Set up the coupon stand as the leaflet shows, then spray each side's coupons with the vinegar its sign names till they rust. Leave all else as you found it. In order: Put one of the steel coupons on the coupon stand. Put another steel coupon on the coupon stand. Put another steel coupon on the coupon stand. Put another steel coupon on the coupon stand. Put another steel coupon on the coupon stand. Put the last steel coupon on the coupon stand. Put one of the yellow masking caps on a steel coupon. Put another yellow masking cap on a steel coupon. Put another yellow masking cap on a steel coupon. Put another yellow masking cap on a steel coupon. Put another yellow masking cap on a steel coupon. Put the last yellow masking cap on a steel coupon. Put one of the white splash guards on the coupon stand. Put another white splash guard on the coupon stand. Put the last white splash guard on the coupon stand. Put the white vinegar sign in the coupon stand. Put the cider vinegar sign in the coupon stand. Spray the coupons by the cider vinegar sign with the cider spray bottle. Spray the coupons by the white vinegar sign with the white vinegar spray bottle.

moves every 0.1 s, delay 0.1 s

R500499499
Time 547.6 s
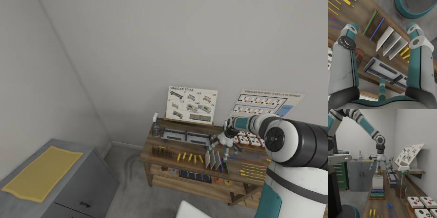C539 R603679356500600500412500548158t500410647i585472647m553573647r447573647l415472647e575554280 E528539

Ri502499499l498499499
Ri510497495l490497495
R501499498i519494489l481494489
Ri518494489l482494489
Ri516495489l484495489
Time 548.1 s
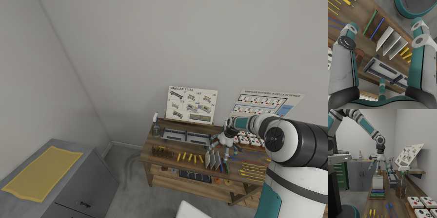C539 R603679356500600500412500548158t500410647i598468640m553573647r447573647l402468640e575554280 E528539

Ri512496491l488496491
hold
hold
R500497499
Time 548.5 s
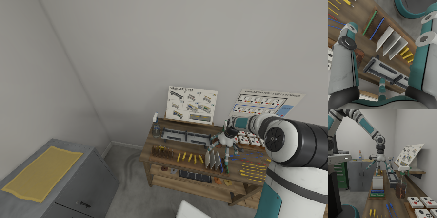C539 R604679356500600500412500548158t500410647i612463630m553573647r447573647l388463630e575554280 E528539

R500490499t500504500m498497500r502497500
R500479499t500507500m496494500r504494500
R501465498t500510500m494492500r506492500
R500455498t500510500m494492500r506492500
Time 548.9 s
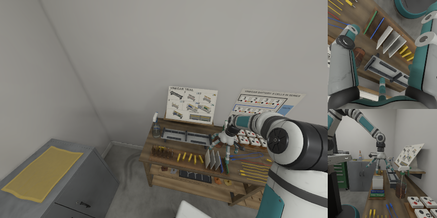C539 R603673356500600500412500548152t500416647i613463629m550568647r450568647l387463629e574553278 E528539

R496450497t500509500m494492500r506492500
R489452496500499501500t500507500m494491500r506491500
R477460494501497502500t500505500m494491500r506491500
R464471492501495503500t500505500m494491500r506491500
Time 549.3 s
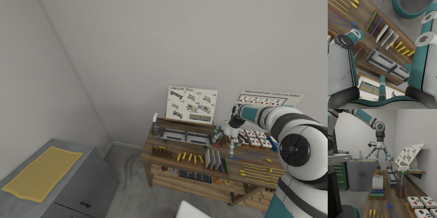C539 R600653355499600500412499547128t500427647i613463629m542558647r458558647l387463629e570547269 E528539

R455484490501494503500t500506500m493491500r507491500
R451494490501494504500t500507500m493491500r507491500
R450499489501494504500t500508500m493491500r507491500
R451500489501494504500t500508500m493491500r507491500
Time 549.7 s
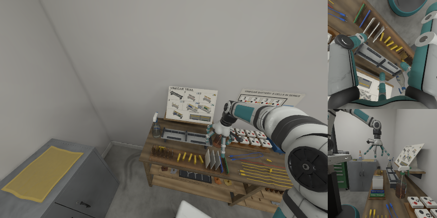C539 R580647352495600502408495539106t500434647i613463629m534547647r466547647l387463629e563542261 E528539

R451499489502494504500t500508500m493491500r507491500
R451499489502494504500t500508500m493491500r507491500
R451499489501494504500t500509500m493490500r507490500
R454499490501494504500t500510500m493490500r507490500
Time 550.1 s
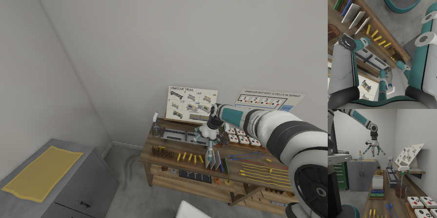C539 R559647348490599504405489531082t500444647i613463629m527537647r473537647l387463629e558540255 E528539

R464499491501495504500t500510500m493490500r507490500
R476499493501497503500t500511500m493490500r507490500
R489499496t500511499m493490499r507490499
R497499498500499501500t500511499m493490499r507490499
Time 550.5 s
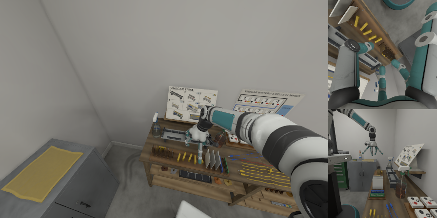C539 R545647345486599504404485525054t500457647i613463629m518526647r482526647l387463629e555539252 E528539

Rt500511500m493491500r507491500
Rt500511500m497496500r503496500
Rt500511500m497496500r503496500
Rt500511500
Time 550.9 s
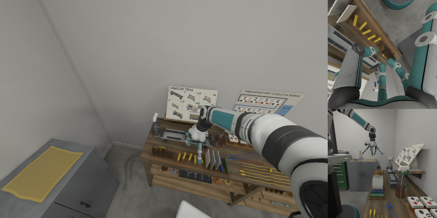C539 R544647345485599504404485524031t500471647i613463629m512517647r488517647l387463629e555539252 E528539

Rt500504499m498497499r502497499
R501498498t500511494i498501502m493490494r507490494l502501502
Rt500502500i500500499m500499500r500499500l500500499
R501499498t500502502i500500499m501502501r499502501l500500499
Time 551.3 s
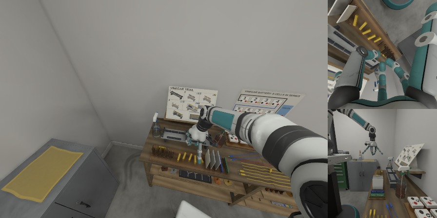C539 R545647345485599504404485524014t500482644i612464630m508511644r492511644l388464630e555539252 E528539

hold
Rt500503499i501500500m499498499r501498499l499500500
Rt500501500m501501501r499501501 B502504501
Ri501500500l499500500 B506515504
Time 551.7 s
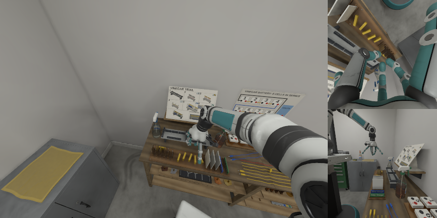C539 R545647345485599504404485524017t500482646i613463629m509513646r491513646l387463629e555539252 E528539

Rm501502501r499502501 B513530507
B518542510
Ri499500500l501500500 B521548512
B520547512
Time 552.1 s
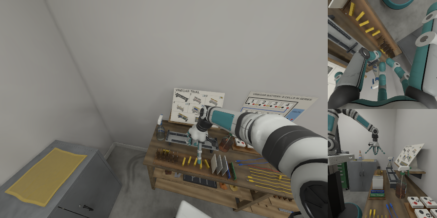C539 R544647345485599504404484524019t500482647i614463629m510514647r490514647l386463629e557539250 E528539

B517540510
Ri503499497l497499497 B511527506
Ri504499496l496499496 B505511503
Ri504499496l496499496
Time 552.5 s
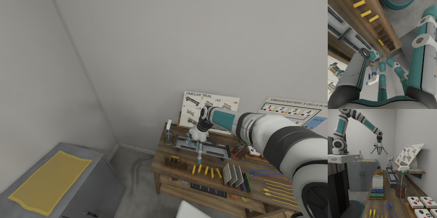C539 R546647344485599504404485524019t500482647i610464632m510514647r490514647l390464632e557538249 E528539

Ri504499496l496499496
hold
Rl496499496
hold
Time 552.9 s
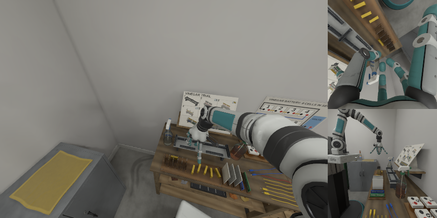C539 R545647345485599504404484524019t500482647i610464632m510514647r490514647l390464632e555539252 E528539

hold
hold
hold
hold
